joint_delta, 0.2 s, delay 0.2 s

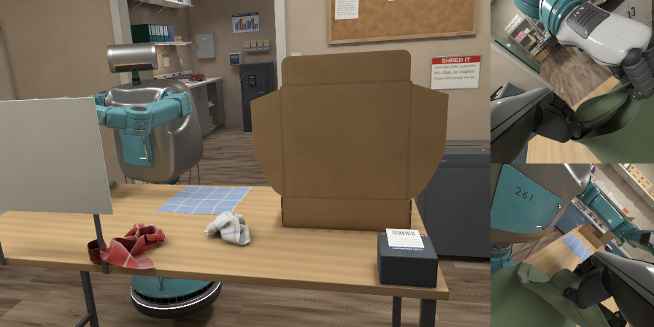R joints 89 36 -71 103 115 -75 -47, 415 -54 177, -4 8 -100, -38 92 9, 2, tips 15 41 123, 21 57 126, 6 59 126. L joints 96 20 -75 88 84 -71 4, 530 -4 179, -4 7 -100, -45 89 9, 0, tips 23 -44 122, 20 -59 126, 6 -52 124. Torso joints 256. Base. Camera 1323 1465 536, -78 -57 -27, -57 82 -7

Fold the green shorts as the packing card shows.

R446544511460512482397498t506532483i498474487m500485492 L483410477384477517463500t498470483i499527487m499510495 B500500500
